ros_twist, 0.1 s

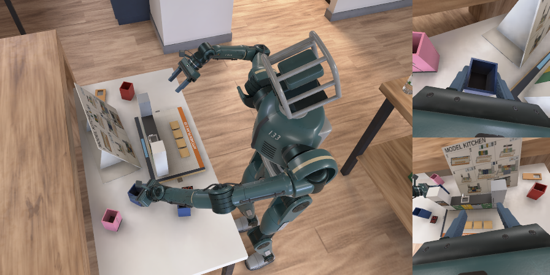R 355 -447 304, 76 12 -64, 16 -99 1, 68. L 636 -91 64, 53 -55 -64, -72 -70 1, 53. Base. Camera 589 669 1411, -20 -57 -80, -95 31 2

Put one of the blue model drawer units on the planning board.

right_twist: {linear: {x: 0.000, y: 0.000, z: 0.000}, angular: {x: 0.00, y: 0.00, z: 0.00}}
right_gripper: {position: 0.068}
left_twist: {linear: {x: 0.001, y: 0.003, z: 0.170}, angular: {x: 0.00, y: 0.00, z: 0.00}}
left_gripper: {position: 0.044}
cmd_vel: {linear: {x: 0.000, y: 0.000}, angular: {z: 0.00}}
